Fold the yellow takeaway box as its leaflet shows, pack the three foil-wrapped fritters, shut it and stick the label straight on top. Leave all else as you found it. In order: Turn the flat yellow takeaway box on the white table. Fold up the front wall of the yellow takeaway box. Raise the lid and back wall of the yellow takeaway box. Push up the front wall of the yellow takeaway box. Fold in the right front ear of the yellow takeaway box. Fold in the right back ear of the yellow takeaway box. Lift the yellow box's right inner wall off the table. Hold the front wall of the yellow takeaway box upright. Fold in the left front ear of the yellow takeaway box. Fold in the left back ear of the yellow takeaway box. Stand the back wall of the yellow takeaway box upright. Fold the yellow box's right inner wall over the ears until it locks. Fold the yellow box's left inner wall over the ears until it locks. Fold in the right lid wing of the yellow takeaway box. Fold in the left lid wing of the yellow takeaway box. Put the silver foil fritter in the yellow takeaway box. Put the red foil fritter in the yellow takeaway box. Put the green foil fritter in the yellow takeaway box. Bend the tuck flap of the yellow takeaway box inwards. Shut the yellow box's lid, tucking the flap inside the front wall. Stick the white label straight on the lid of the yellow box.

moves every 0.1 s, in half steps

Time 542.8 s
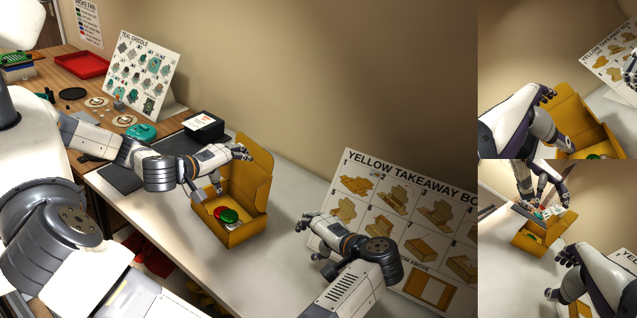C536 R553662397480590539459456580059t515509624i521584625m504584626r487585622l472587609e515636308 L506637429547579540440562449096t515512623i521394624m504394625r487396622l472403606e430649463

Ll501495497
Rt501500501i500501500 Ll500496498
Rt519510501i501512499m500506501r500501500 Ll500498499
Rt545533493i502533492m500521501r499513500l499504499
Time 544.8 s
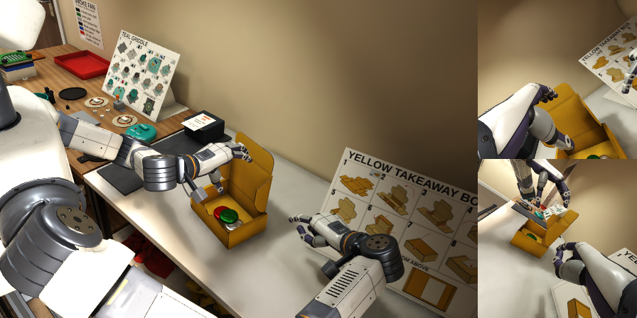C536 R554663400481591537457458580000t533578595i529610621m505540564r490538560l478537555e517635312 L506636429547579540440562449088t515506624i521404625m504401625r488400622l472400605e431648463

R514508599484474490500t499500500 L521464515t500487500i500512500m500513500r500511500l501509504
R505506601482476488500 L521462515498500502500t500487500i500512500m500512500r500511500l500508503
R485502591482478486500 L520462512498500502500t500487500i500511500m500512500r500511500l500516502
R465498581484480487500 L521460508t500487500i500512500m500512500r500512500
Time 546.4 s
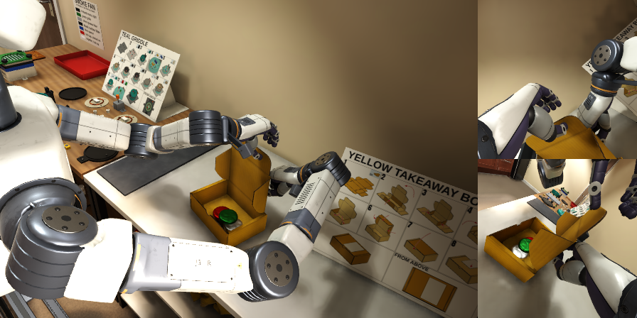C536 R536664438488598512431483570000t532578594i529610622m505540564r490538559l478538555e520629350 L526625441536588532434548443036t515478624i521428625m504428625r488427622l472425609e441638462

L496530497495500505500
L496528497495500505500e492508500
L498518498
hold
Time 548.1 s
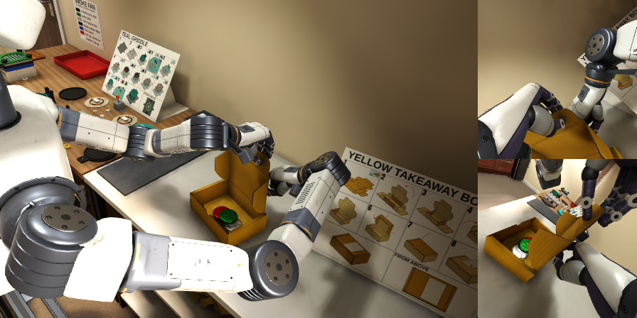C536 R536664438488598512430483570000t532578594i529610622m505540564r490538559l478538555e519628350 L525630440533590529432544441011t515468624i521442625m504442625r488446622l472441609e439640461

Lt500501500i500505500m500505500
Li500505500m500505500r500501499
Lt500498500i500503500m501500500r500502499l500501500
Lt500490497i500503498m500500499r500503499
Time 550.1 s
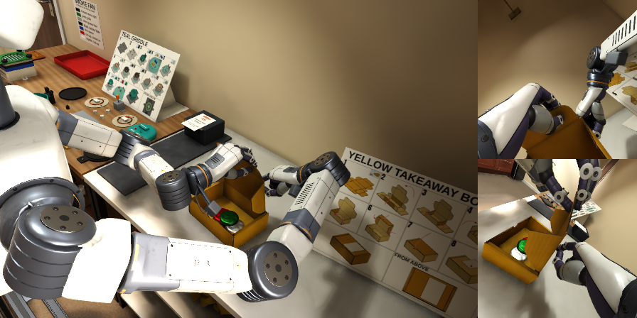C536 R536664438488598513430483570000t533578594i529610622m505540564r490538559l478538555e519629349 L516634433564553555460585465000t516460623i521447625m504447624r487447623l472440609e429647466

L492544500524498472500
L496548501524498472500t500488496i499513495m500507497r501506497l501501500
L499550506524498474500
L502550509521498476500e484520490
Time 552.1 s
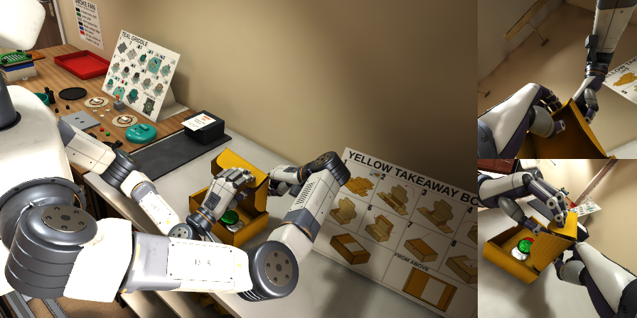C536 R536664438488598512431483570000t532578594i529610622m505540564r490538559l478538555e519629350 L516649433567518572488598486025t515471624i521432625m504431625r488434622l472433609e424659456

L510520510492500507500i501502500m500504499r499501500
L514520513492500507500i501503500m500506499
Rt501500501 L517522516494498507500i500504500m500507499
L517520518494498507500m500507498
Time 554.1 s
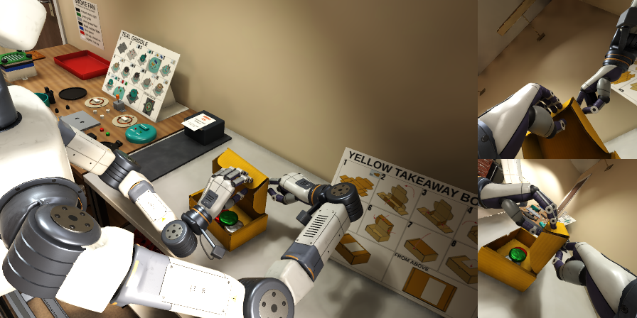C536 R537661432472588539447452570000t533577595i529610622m505540564r490538559l478538555e517637338 L514648431566526571482597481021t515471624i521435626m504435626r487435622l472433609e423659455

R483486476525524519500t500500499e476542428 L495502497
R483488476518520514500 L495506495i500501500
R481492476507514506500 L488514489498500502500m499501499
R476496477500508500500t500501499 L479522481495500503500
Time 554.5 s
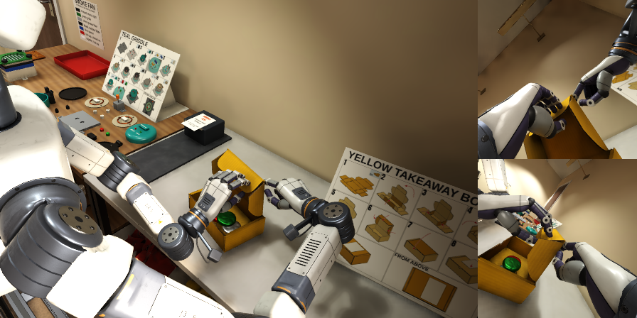C536 R534658427471581550460442571000t533577595i529610622m505540564r490538559l478538555e513644324 L512650429566527570482596480021t515471624i521434626m504436625r487435622l472433609e422660454

R475498474496508497500 L476524477494500507500
R473500472495508497500 L476526477492500509500e475526474
R474502470493508496500 L478526477490500510500i499504499m501500500e469530471
R474506470493508496500 L478528479490500510500
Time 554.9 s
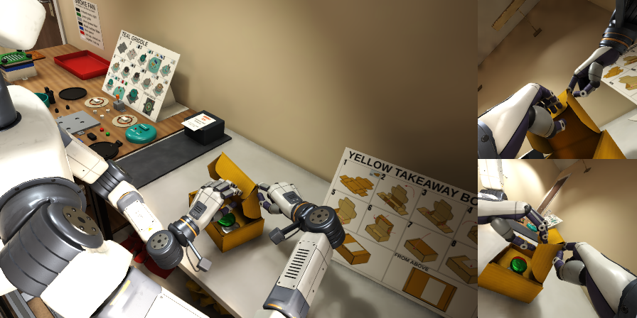C536 R528658422476584549463446575000t533578594i528610621m505540564r490538559l478538555e511645315 L507655424564535568476594474020t515470624i521434626m504436625r487435622l472433609e418665450

R473510472495508497500 L480528479487500512500i500504499
R475514474495508497500 L483530482485500513500i500503499
R479516475495508497500 L487528485483500515500
R480518477495508497500i502497501 L488528489482500517500
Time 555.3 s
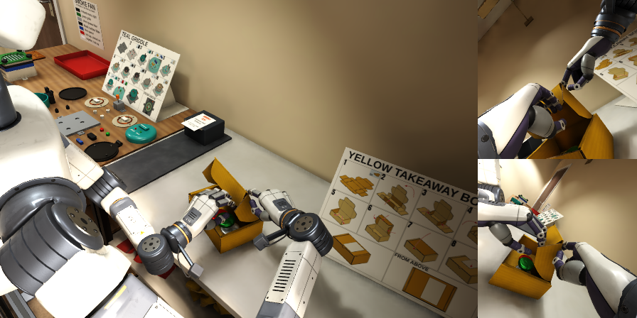C536 R524661416481586547467449580000t533578594i528613620m505540564r490538559l478538555e508644305 L503662420560548564468588465018t515470624i521439624m504436625r487435622l472433609e414668446

R480520477493508496500 L489528492482500517500
R483518484i502494502 L493522492487500514500i501498500
L496512497492500509500i501498501
Ri502492503 Li501497501m499499501
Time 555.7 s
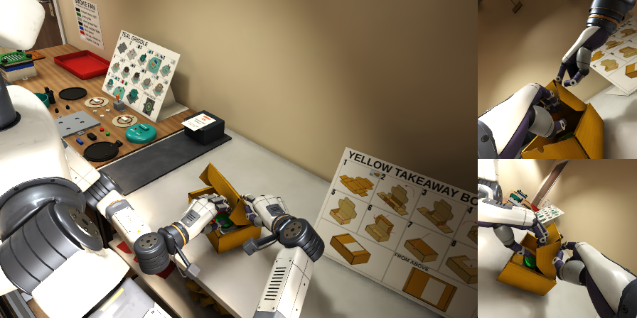C536 R521663414483587546469452582000t533578594i529614619m505540564r490538559l478538555e506644300 L501666419556558560461582458018t515471624i521438625m504436625r487435622l472433609e412670443

Ri502492503 L502500500i500497501
R500506498i502491503 Li500496501
Ri501490503
R499502496498502500500 L496494499502504498500i500496501m501500500
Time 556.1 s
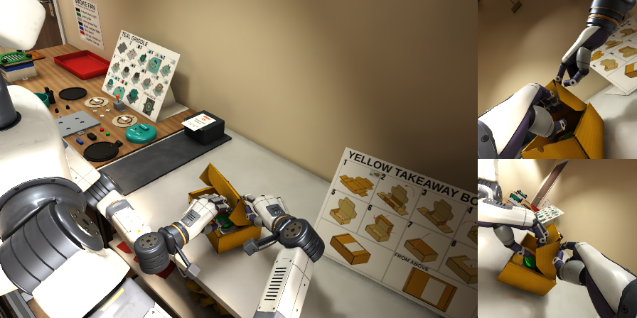C536 R521663414483587546470451582000t533578594i529613620m505540564r490538559l478538555e506644300 L501666419556558560461582458019t515471624i521438625m503435626r487435622l472433609e412670443

R495498495500508500500i501490503 L484486499505512495500i500495501
R491494492502512500500 L480478500506518493500
R487492493504514499500i501491503 L481472504506520491500
R488490491504514499500i501491503 L490468508508522489500i500496501e486484556
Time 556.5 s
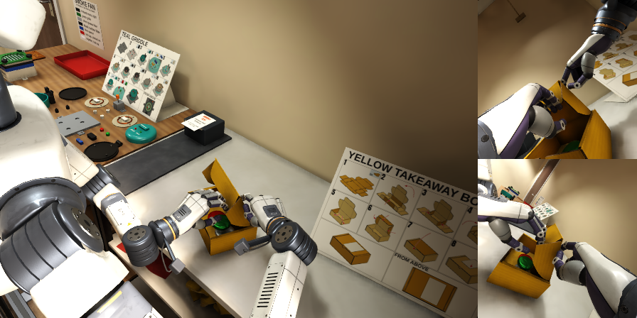C536 R519661413487586549478449583000t533578594i529608621m505540564r490538559l478538555e505643296 L498661419566552554460585466019t515471624i521437625m504435626r487435622l472433609e408670450

R489492492504514501500 L498468512508522489500e492478560
R488498491502510500500 L500480510506518493500
R482506488498508500500i502495502 L493504503i500493502
R477512485496506499500i502496501 L489520496497502504500i500491502
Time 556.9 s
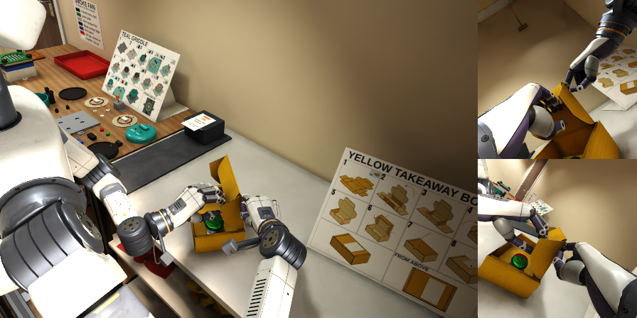C536 R517660411491586551485448584000t533578594i528605623m505540564r490538559l478538555e503641290 L497659420573548549460588473019t515471624i521437625m504435626r487435622l472433609e406667459

R475516484494506499500i502498501e497482475 L488526491494500509500
R482514488i502499500 L491520494494500509500i501493501
R491510494496500497500i502500500 L496512497
Ri502500500
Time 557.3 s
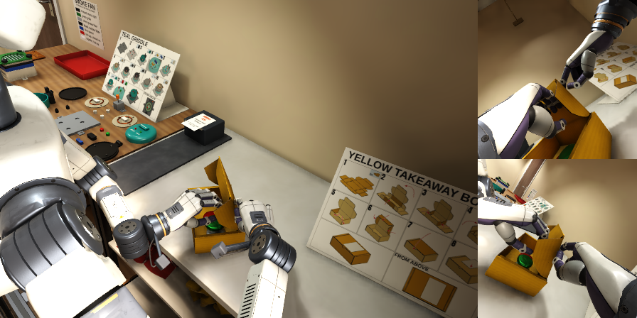C536 R514661409492587549487450586000t533578594i529608622m505540564r490538559l478538555e502639286 L495662419571553547456585471022t515471624i521432626m504435626r487435622l472433609e404668458

Li501498500
Li501499500
R508500502i502499501 L491502496500500502500
R520494502 L473504492497500504500i500500501
R532488505 L459508489497500505500
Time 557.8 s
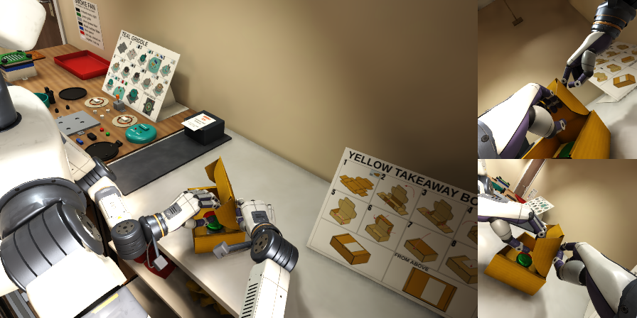C536 R515661409492587549486450586000t533578594i530609622m505540564r490538559l478538555e502639287 L493663418570554547455584470022t515471624i522432626m504435626r487435622l472433609e402669457

R536484505i500498500 L455510489497500505500i499502500
R538482512500498500500i499501499 L453510488497502505500i499503499e475504501
R539482527504494501500i498502499 L452508484495502505500e475504501
R542482542506490501500 L451510482495502505500i500502499e474506499
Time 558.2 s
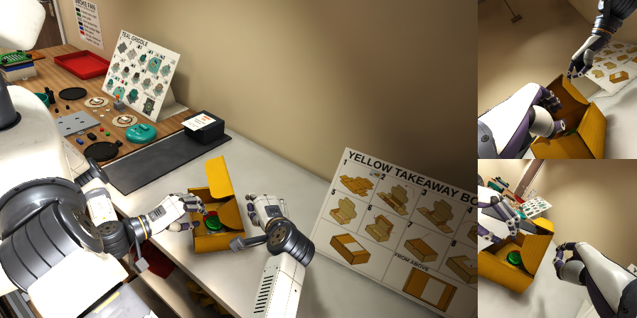C536 R523658411491586550485450585000t533578594i530609622m505540564r490538559l478538555e505640292 L483664415568558545452582468020t515471624i521435626m504435626r487435622l472433609e397670457

R542484556506484501500 L449510481497504505500
R540484562508482502500 L455516482497504505500
R539482565508482502500 L462528486497504504500
R540482563508484502500 L476540489499504504500
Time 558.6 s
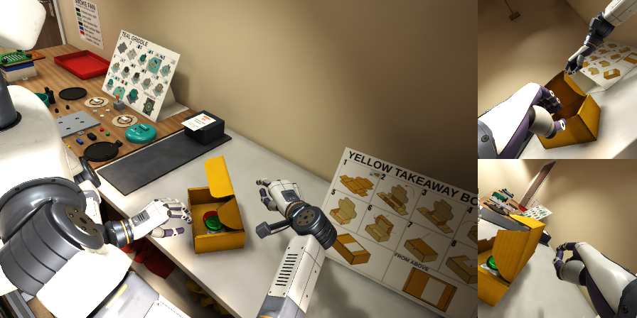C536 R531654423484584553476445580000t533578594i529609622m505540564r490538559l478538555e510644310 L474668411567561541448579467020t515471624i521436625m504435626r487435622l472433609e390672457

R540482563508482502500 L487548493500504502500
R531488549506486501500 L496552497500504500500e489498506
R517494526 L498554498500504500500e492498509
L498542498
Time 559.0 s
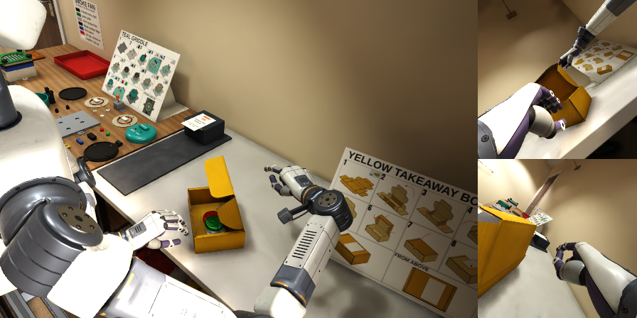C536 R537652433478581554469442575000t533578594i529609622m505540564r490538559l478538555e514643325 L472678410568561540447579469020t515471624i521436625m504435626r487435622l472433609e387672458

R498498498500500500500
hold
hold
L502500502
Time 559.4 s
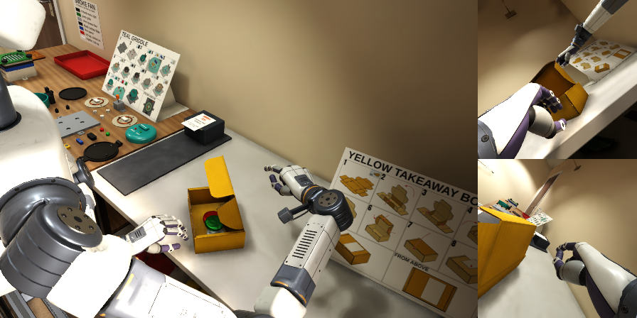C536 R537651433478581554469442575000t533578594i529609622m505540564r490538559l478538555e514643325 L472681410568562539447579469020t515471624i521436625m504435626r487435622l472433609e387672457

L508500502
L518500504
L527500506500498500500
L535500509500494500500
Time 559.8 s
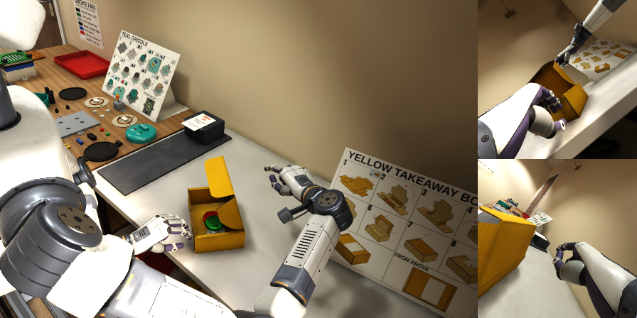C536 R537651433478581554469442575000t533578594i529609622m505540564r490538559l478538555e514643325 L475681411568562540447579469020t515471624i521436625m504435626r487435622l472433609e388672457

L536500512500492498500
L536498512500492498500
L536500512502492498500e529498490
L538498512502492498500i500499501e533498489
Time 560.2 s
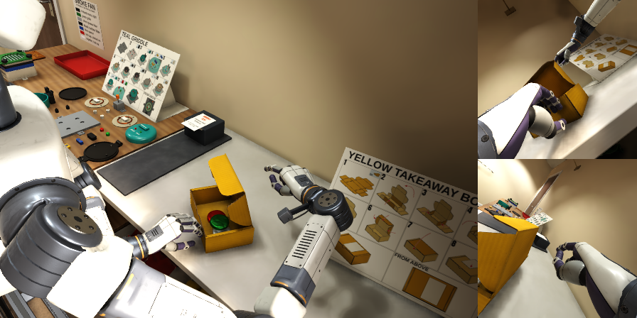C536 R537651433478581554469442575000t533578594i529609622m505540564r490538559l478538555e514643325 L483681413566561544449580466019t515471624i521437625m504435626r487435622l472433609e393672454

L538500512500490498500i500498501e530500486
L538500512500490498500
L538500512500492498500
L539498510502492498500
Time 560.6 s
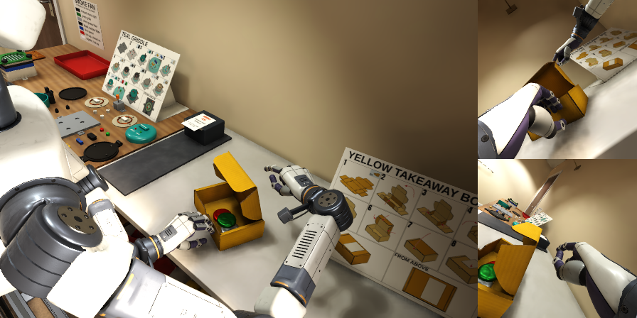C536 R537651433478581554469442575000t533578594i529609622m505540564r490538559l478538555e514643325 L490681416564559549453580464020t515471624i521436626m504435626r487435622l472433609e399672451

L529500508
L515500505500496500500i500499500
hold
hold
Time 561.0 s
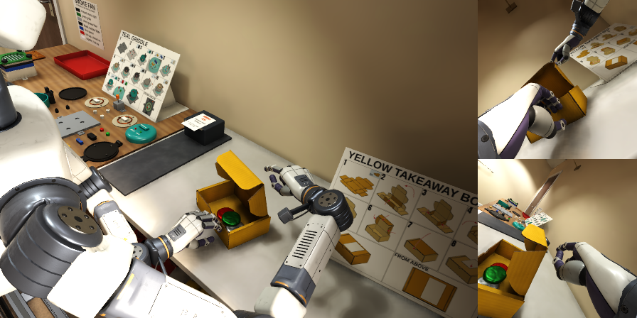C536 R537651433478581554469442575000t533578594i529609622m505540564r490538559l478538555e514643325 L494681417563559551454581463020t515471624i521436626m504435626r487435622l472433609e402672450

hold
hold
R497504477500506500500 Li500501500
R491506455500510500500
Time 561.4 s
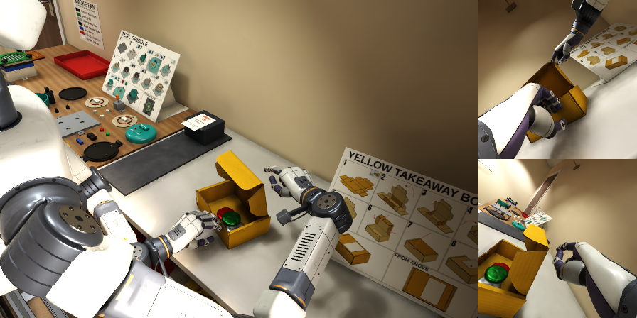C536 R537652431479581554471442576000t533578594i529609622m505540564r490538559l478538555e513643323 L494681417563559551454581463020t515471624i521436626m504435626r487435622l472433609e401672450

R484506448500510500500
R478506457500508500500
R474508468500506500500e486500448 L500500500
R472510476498506500500
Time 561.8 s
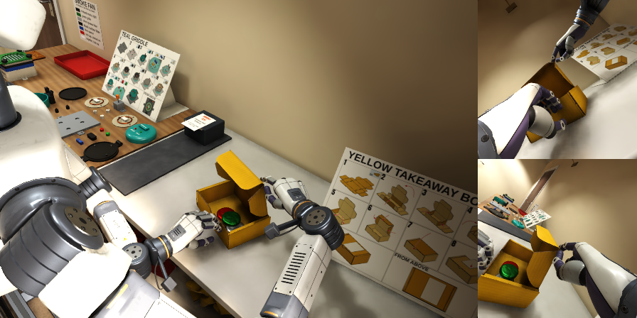C536 R532653422483581555475442578000t533578594i529609622m505540564r490538559l478538555e510645310 L494681417563559551454581463020t515471624i521436626m504435626r487435622l472433609e401672450

R470510479496506499500
R466512477494508499500
R466514477492508498500
R468516477492508498500i501500500
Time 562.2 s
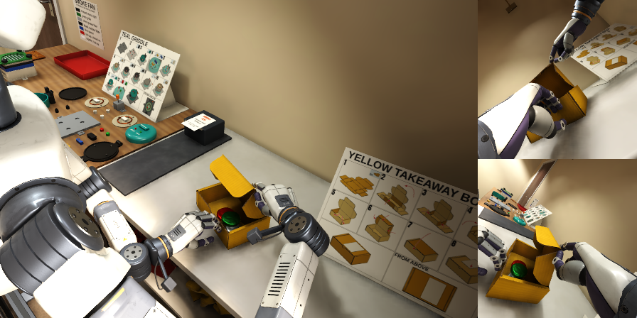C536 R526656418486584553479446581000t533578594i528611621m505540564r490538559l478538555e507643302 L494681417563559551454581463020t515471624i521436626m504435626r487435622l472433609e401672450

R470520479492508498500
R470524479492510498500
R472526480492510498500
R473526480492508498500i501497501
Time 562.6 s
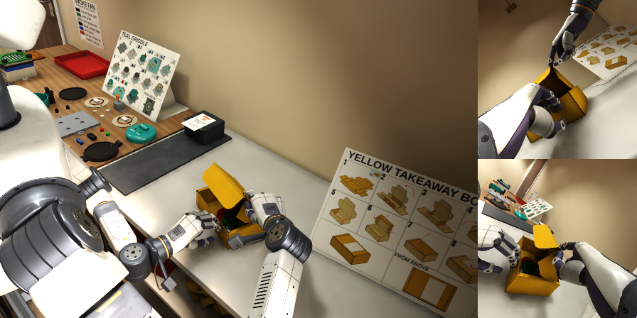C536 R520660413491587549484450585000t533578594i529613620m505540564r490538559l478538555e505642294 L494681417563559551454581463020t515471624i521436626m504435626r487435622l472433609e401672450

R484518488i501496501
R495508497498502500500
Ri500495502
Ri500495502
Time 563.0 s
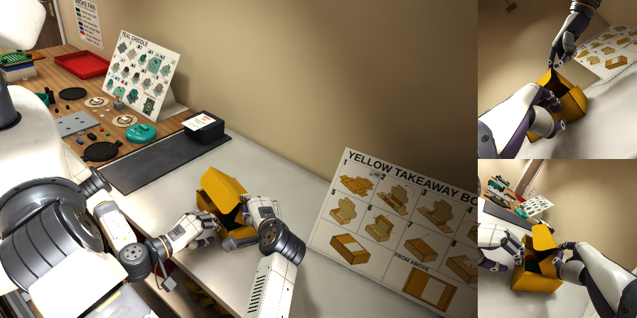C536 R519662412492587548486451586000t533578594i530612620m505540564r490538559l478538555e504641292 L494681417563559551454581463020t515471624i521436626m504435626r487435622l472433609e401672450

Ri499494502 L498496500
L491476496500504498500
Ri499494502 L483454494503508496500e497492522
L484438497503508496500e503490525
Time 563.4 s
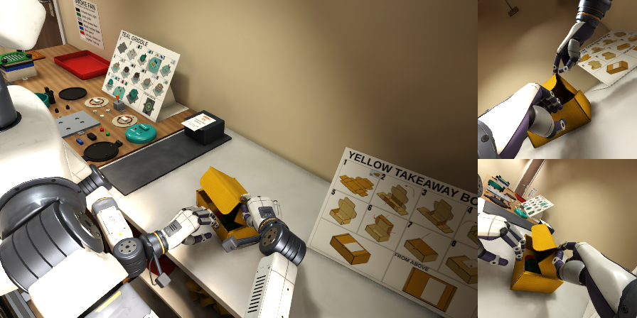C536 R519662412492587548486451586000t533578594i529610621m505540564r490538559l478538555e504641292 L492675416565558549454582465020t515471624i521436626m504435626r487435622l472433609e401671452

L492432500503508496500e508488522
L503434505503506496500e512488519
L512442509503504496500e517488516
L523458515503502496500e520488512
